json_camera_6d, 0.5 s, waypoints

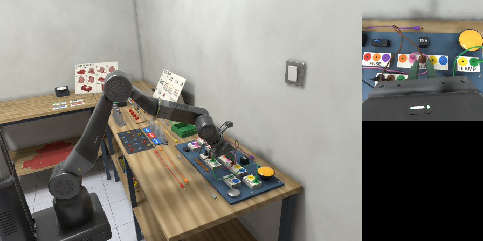R 218 164 1177, 54 61 58, 52 30 -80, 20. Base. Camera 1483, -6 -92 -38
{"arm": {"position": [0.218, 0.164, 1.177], "rotation": [0.659, -0.735, 0.158, 0.524, 0.298, -0.798], "gripper": 0.020}, "base": [0.000, 0.000, 0.000]}

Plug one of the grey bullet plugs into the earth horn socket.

{"arm": {"position": [0.142, 0.094, 1.130], "rotation": [0.850, -0.511, 0.129, 0.339, 0.344, -0.876], "gripper": 0.020}, "base": [0.000, 0.000, 0.000]}
